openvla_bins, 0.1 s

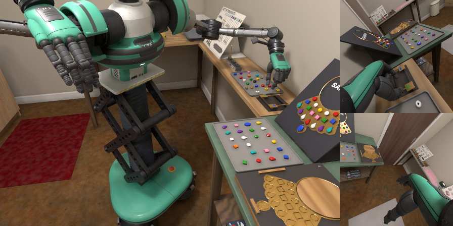R -189 -79 461, 4 83 55, 73 35 -59, 96, tips 15 -12 123, 21 106 124, 4 106 125, -13 107 122, -28 104 102. L 451 -127 991, -8 86 50, -14 -51 85, 16, tips 15 -25 124, 15 -68 125, 7 -44 75, -10 -40 66, -22 -39 60. Base. Camera 1334, -4 -84 -55

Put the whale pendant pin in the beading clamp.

128 128 128 128 128 128 255 128 128 128 128 128 128 128 128 128 128 128 128 128 128 128 131 139 118 127 123 137 41 128 128 128 128 128 128 128 128 128 128 128 128 128 128 128 128 128 128
